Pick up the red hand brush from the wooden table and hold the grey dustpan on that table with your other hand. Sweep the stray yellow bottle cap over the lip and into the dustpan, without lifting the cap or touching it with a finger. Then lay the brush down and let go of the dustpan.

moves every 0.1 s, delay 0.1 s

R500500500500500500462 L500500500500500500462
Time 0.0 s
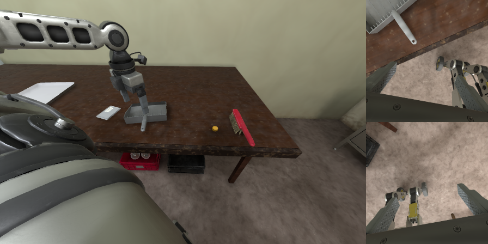C543 R614559248500600500577500436110e613516176 L456570346500600500577500436110e398506303

R498502505501499499500 L500501501500499500500
R496505512502498498500 L499503502500498500500
R492509523504496497500 L498507505500495500500
R488512533507493495500 L497509507500493500500
R485515542509492494500 L497512509500492500500
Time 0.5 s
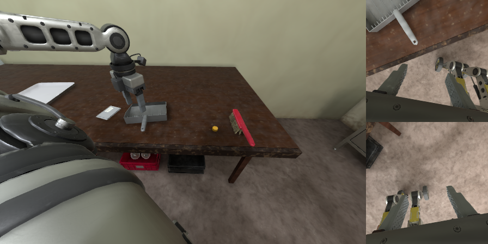C543 R612562255504600505580500440072e614515180 L455572348500600500580500440072e398506304

R483516547510491494500 L496514511500490500500
R482516550510490494500e502495533 L495515513500488500500
R481516550511491494500 L495516514500487500500
R481515550511491494500 L495516514500487500500
R481515550512490494500 L495516515500488500500
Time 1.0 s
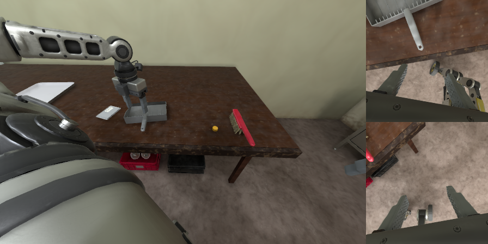C543 R602571281512596524589500454072e615513196 L453579354500600500591500458072e399509307

R481515551512490495500 L495516515500488500500
R481515551512491496500 L495516514501487500500
R481516550512491496500e494508535 L495516513501487500500
R481516550512490496500e492510535 L496517513500487500500
R481517550513490497500e491514533 L496518513500487500500
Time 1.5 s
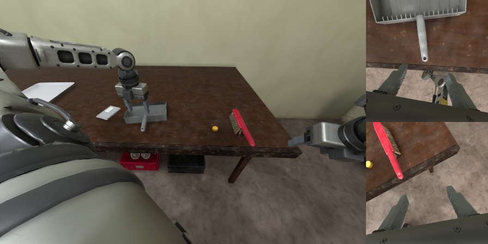C543 R591580309514587547596500471072e614517217 L450589362500600500598500481072e401514312

R481518550513491497500e490519532 L496518513500488500500
R482518549513491497500 L496517510500488500500
R482520548513490498500 L496517509500488500500
R484521544512491499500 L497516507500490500500
R487521540511492499500 L498514505501492500500
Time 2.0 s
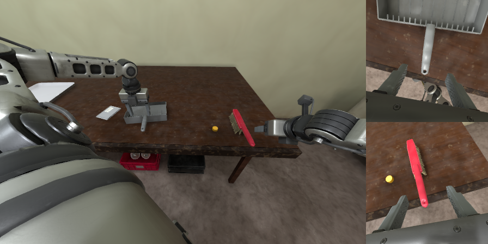C543 R581590335507574567599500489072e608528234 L448598368500600499600500505072e402522316

R491518531508494499500 L499511504501494500500
R495514520 L500509503500497500500
R499508510 L500506501500499500500
R500503503
R501500500
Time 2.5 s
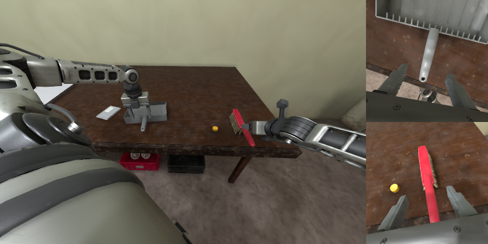C543 R577598347503567574600500496072e601537243 L447604369500600500599500512072e403526317

hold
hold
R501505502 L500504501
R501511505 L500511501
R500520509 L500521501
R500528511 L500529501
